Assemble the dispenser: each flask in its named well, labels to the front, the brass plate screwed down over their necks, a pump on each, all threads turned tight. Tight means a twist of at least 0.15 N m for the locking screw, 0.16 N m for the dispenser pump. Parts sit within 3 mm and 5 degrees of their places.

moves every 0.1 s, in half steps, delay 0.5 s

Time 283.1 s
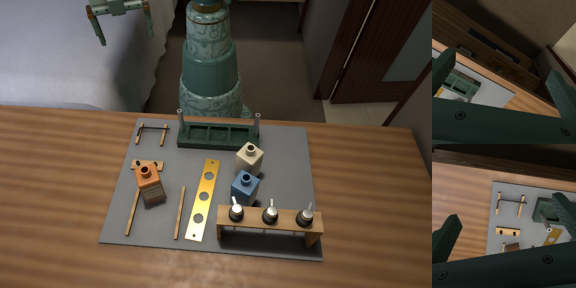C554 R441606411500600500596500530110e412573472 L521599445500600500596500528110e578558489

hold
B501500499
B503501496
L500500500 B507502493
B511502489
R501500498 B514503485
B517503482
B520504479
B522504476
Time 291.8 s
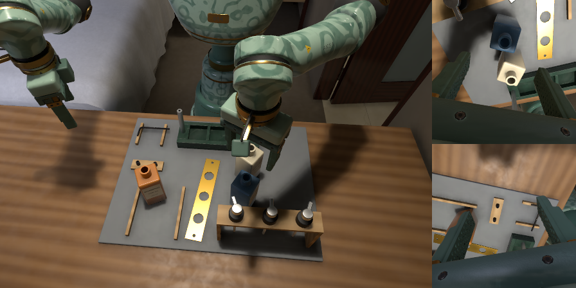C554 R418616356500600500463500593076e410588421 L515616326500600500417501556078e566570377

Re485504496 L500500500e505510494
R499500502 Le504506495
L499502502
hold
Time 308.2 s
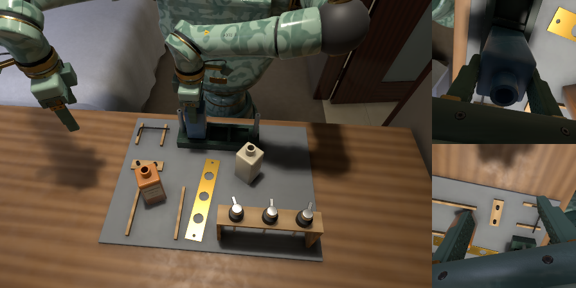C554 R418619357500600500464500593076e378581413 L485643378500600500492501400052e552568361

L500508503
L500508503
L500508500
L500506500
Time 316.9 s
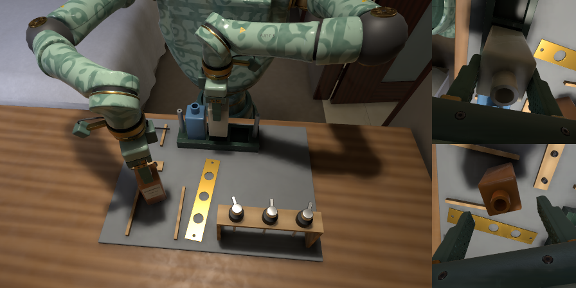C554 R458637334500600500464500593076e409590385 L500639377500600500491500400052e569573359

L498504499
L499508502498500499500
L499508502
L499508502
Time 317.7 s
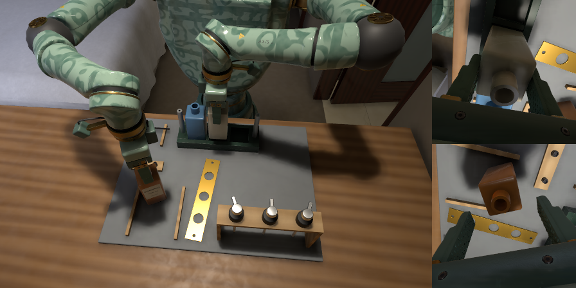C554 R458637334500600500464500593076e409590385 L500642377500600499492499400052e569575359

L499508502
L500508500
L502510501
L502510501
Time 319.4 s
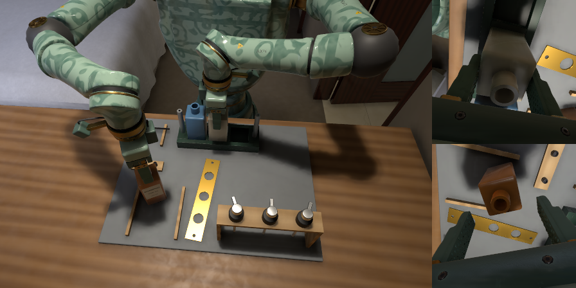C554 R458637334500600500464500593076e409590385 L500647377500600499492499400052e568579358

R498518499500498500500 L502474501
R500536497500496500500 L500446500
R498554496 L500416500
R498558499500498500500 L510398497500494500497
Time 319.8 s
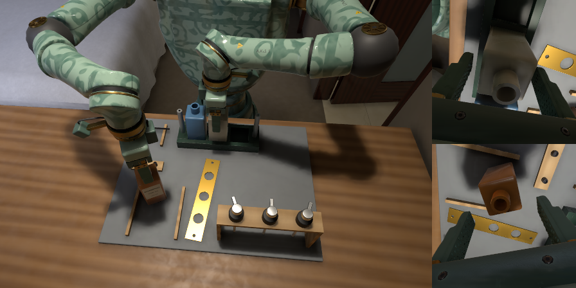C554 R458637334500600500464500593076e409590385 L500647377500600499492499400072e568579358

R500544500 L530396488500478500500
R500528500 L557414475500456500493
R502518501 L586450460500432500500
R500512500499500502460 L605480452501418498494
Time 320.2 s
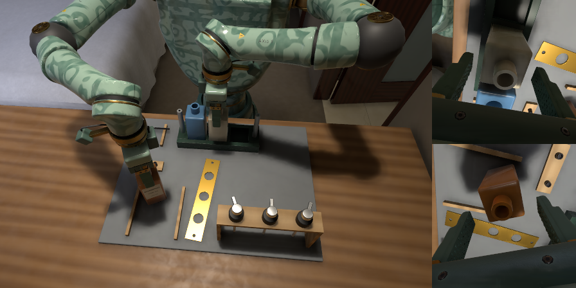C554 R458642333500600500462500593076e409593385 L500640377500600499492499400072e569574359

R500504500500500500460 L611496447503412500500
R499498502500500500460 L613500448500410500493
R500498503500500500490 L613502448500410500500
R500498503500500500490 L613500448501410498493
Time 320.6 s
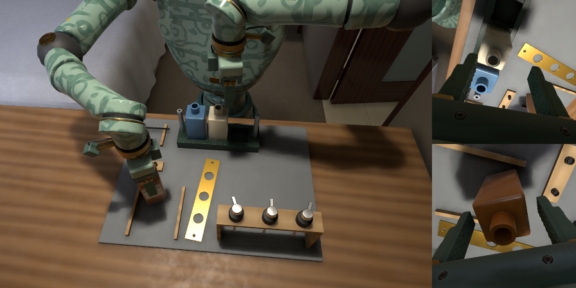C554 R458651333501600500462500592076e410599386 L508620373500600499514499401062e577559364

R500498500500500500490 L615500449500410497500
R500498500 L615502449500410497494
L613502448500410497500
L612502450500412497494
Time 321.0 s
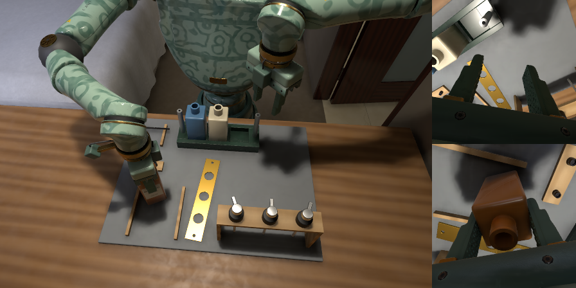C554 R458652333500600500462500592052e410600386 L531619362499600499570500429049e599556374

L608502452500416497500
L593502458500428497500e527524524
L566502470500448497500e519522515
L541502483500468497500e509518505
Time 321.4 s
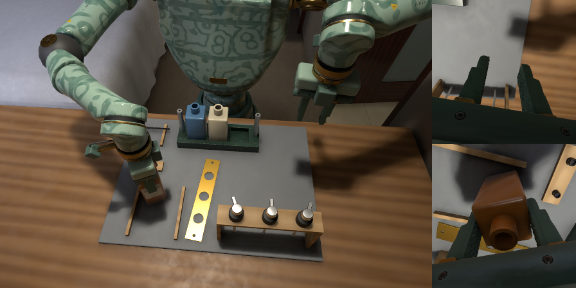C554 R458652333500600500462500592052e410600386 L554619351499600500599501486036e616559386

L518502493e505506504
L506500499500496500497e502502501
hold
hold
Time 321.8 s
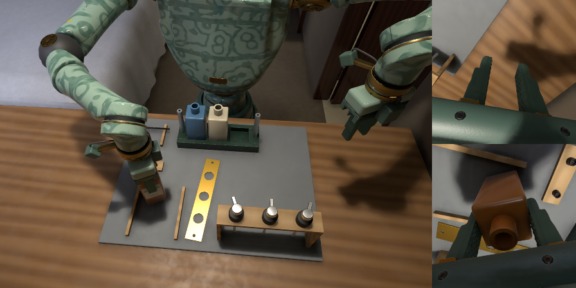C554 R458652333500600500462500592052e410600386 L574619341500600500592500540030e624563393

hold
hold
hold
hold
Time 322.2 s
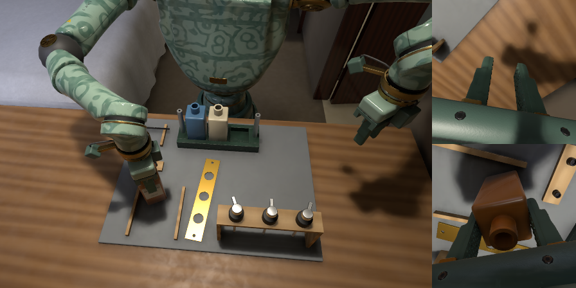C554 R458652333500600500462500592052e410600386 L577619340500600501587500549027e625565394

R500496503
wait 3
R500478503
R505454506500492500500
R527434521500464500500
R552422540500434500500
R571422555502410501500
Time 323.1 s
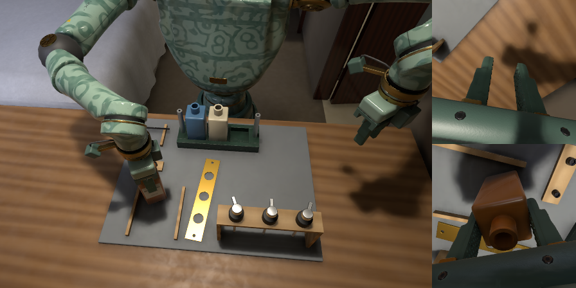C554 R458652333500600500462500592052e410600386 L577619340500600501587500549027e625565394

R578426563502398501500
R581428565502394501500
R581428565500392500500
R584428565500392500500e556474483
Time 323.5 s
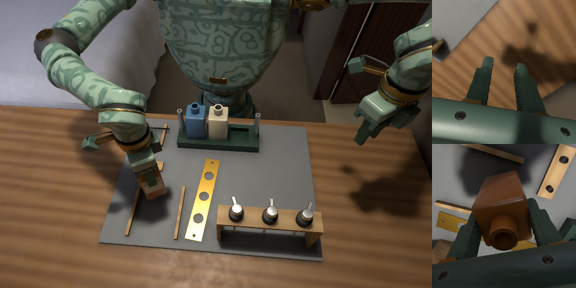C554 R460644335500600500452500588052e410595385 L577619340500600501587500549027e625565394

R584430565502392501500e559460485
R581432565502392501500e557440491
R581436565502394501500e559440495
R581450565500394500500e565454497
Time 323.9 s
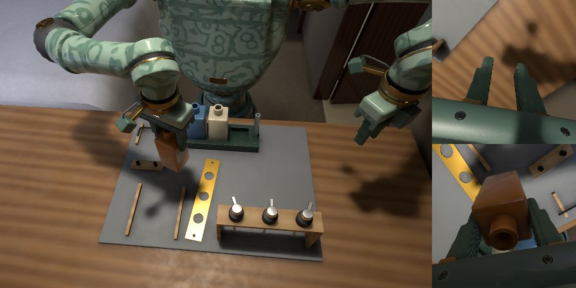C554 R476628347500600500407500536052e415588382 L578619340500600501587500549027e625565394

R580470564502394501500e570474498
R576502561502398501500e568498497
R570538556502406501500e559526495
R546580535500438500500e536558492
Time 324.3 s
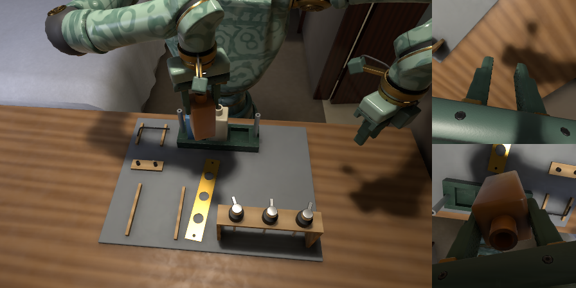C554 R493614359500600500409500459052e427579379 L578619340500600501587500549027e625565394

R521610516501472498500
R502622504501492498500
R497616500
R500588500
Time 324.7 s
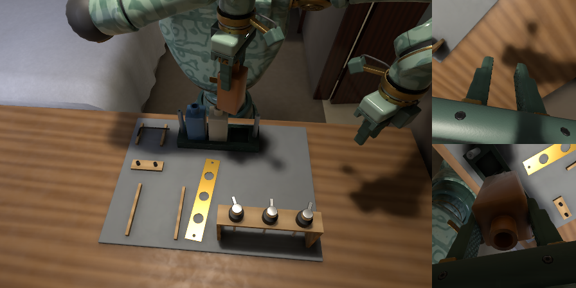C554 R510608373499600500463500407052e442573379 L578619340500600500587500549027e625565394

R499556502
R497526500
hold
hold
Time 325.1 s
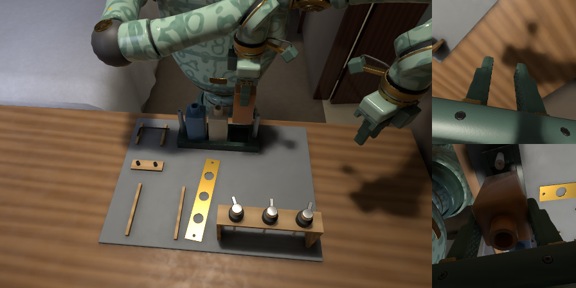C554 R516628377499600500492500400052e447589377 L577619340500600501587500549027e625566394

hold
hold
R497498498501498498500
R495502496
